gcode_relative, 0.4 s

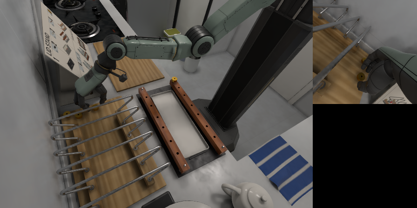R 834 -45 46, -1 0 -100, 100 5 -1, 40, tips 19 27 148, 31 85 150, 8 86 150, -13 48 80. Base. Camera 834 435 620, -33 -52 -79, -89 44 9

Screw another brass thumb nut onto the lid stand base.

G91 G1 X-0.6 Y0.3 Z-12.5 A-0.1 B-0.4 C0.0 S40.2
